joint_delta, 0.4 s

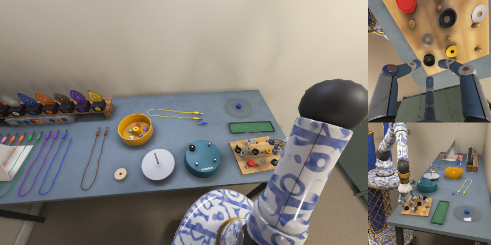R joints 0 36 -27 112 27 38 -18, 461 -156 63, 0 1 -100, 90 -44 0, 42, tips 0 -29 147, 25 14 147, -25 15 147. Torso joints 586. Base. Head 19 52. Camera 11 175 753, 58 20 -79, 32 -95 0

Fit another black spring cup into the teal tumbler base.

R534522546502491464401501t500501500i501500500m500500500 B500500500
